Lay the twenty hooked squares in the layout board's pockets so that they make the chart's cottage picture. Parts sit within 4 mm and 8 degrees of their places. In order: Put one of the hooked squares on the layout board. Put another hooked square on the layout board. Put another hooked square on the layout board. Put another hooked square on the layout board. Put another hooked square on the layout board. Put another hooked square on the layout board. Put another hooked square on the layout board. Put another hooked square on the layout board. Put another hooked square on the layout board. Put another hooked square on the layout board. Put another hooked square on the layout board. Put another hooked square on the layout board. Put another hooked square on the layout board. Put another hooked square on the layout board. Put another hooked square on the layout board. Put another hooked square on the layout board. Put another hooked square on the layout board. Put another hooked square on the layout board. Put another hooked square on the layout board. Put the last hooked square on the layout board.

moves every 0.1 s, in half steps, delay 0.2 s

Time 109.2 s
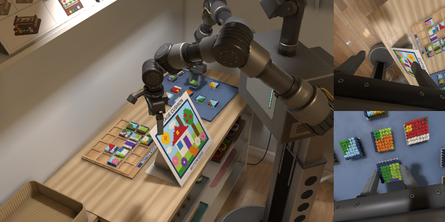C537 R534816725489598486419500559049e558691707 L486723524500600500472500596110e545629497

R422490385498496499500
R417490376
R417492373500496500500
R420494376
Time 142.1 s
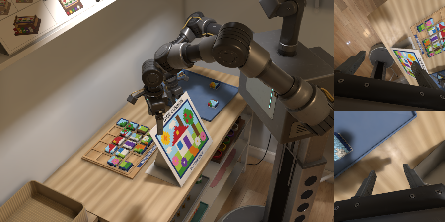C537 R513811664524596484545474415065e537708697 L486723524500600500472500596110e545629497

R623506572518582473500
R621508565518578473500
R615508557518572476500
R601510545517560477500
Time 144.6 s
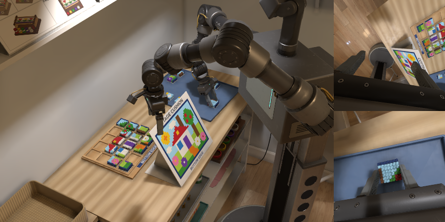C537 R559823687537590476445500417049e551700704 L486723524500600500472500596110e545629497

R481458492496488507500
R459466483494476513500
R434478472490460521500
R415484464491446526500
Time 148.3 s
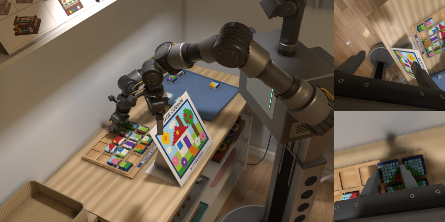C537 R427818634462590522549500587049e499725648 L486723524500600500472500596110e545629497

R502510501500500500510
R500506500500500500504
hold
R500500500
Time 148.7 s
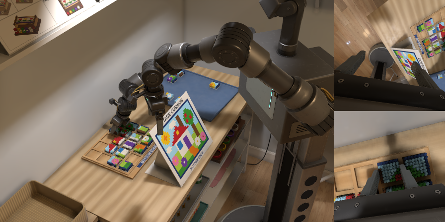C537 R427821634462590522549500587049e499726647 L486723524500600500472500596110e545629497

hold
hold
hold
R501492498
R501482498
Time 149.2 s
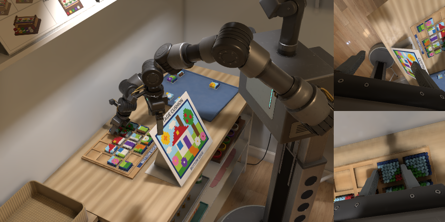C537 R427822634462590522549500587053e499727647 L486723524500600500472500596110e545629497

R500466500
R503458503
R520460514498506499500
R539472528495514496512e510476543
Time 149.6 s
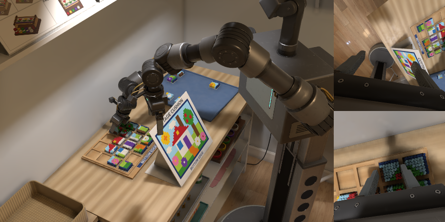C537 R427817634461590522549500587053e499725649 L486723524500600500472500596110e545629497

R563482546495522493500
R584490559495528493500
R602492572495536493500
R614494582494540492500
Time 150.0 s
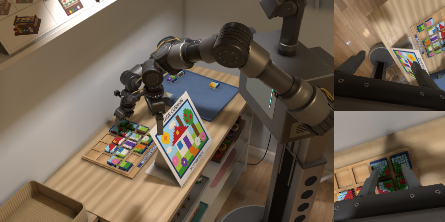C537 R435812640466591523557500582064e501720657 L486723524500600500472500596110e545629497

R620494587495542490500
R624496588497544492500
R623498587499544492500
R624498588501544493500
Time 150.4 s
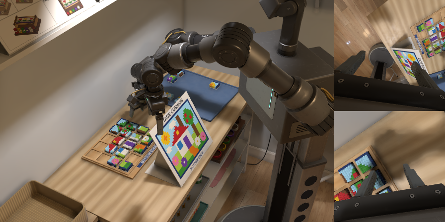C537 R457811656477593528577500564065e511718673 L486723524500600500472500596110e545629497

R623498587501544493500
R624500588502544494500
R623500587502544494500e558464552
R623500587505544494500
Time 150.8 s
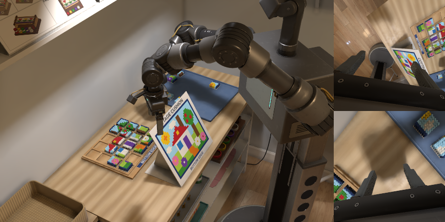C537 R480810672489594533592497539065e522715686 L486723524500600500472500596110e545629497

R621500586507544495500
R621502586508542497500
R623502587508542497500
R621500586511542496500
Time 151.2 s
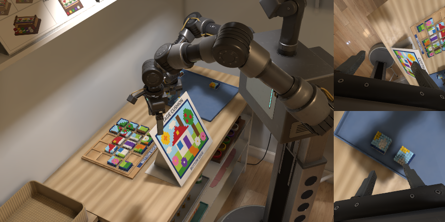C537 R504811689502593537599493511065e534708695 L486723524500600500472500596110e545629497

R621500586513542498500
R620502585513540498500
R623504587514540499500
R620506585516540500500
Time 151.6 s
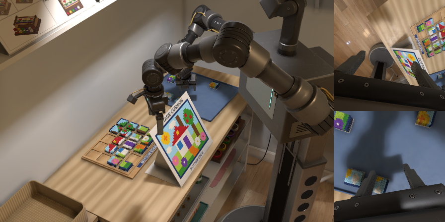C537 R528811706515590542598492482065e544702702 L486723524500600500472500596110e545629497

R616506583517538499500
R608508577516536500500
R591508565516530500500
R575510554513524500500
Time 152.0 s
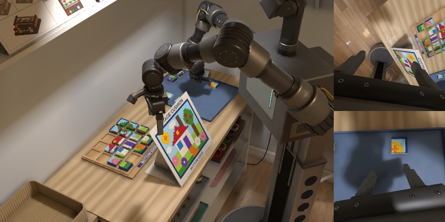C537 R550813722527585545590495457065e551696705 L486723524500600500472500596110e545629497

R555514537510516501500
R536514526507510501500
R516510512503506500500
hold
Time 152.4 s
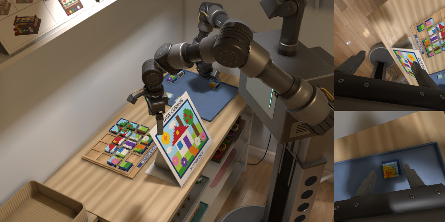C537 R564815732533581548582500443065e552697705 L486723524500600500472500596110e545629497

R501500498
hold
hold
hold
R502514501
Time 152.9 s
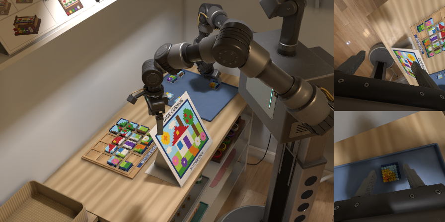C537 R566816733534581547581500442065e552698705 L486723524500600500472500596110e545629497

R502528501
R503534500
R500528500502498501500
R500520500
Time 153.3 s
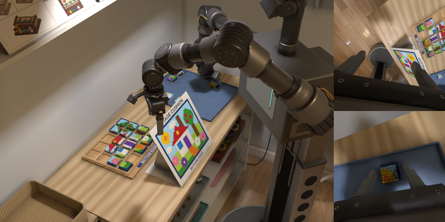C537 R566820733535581547581499442065e551702704 L486723524500600500472500596110e545629497

R500512500
R500506500
hold
hold
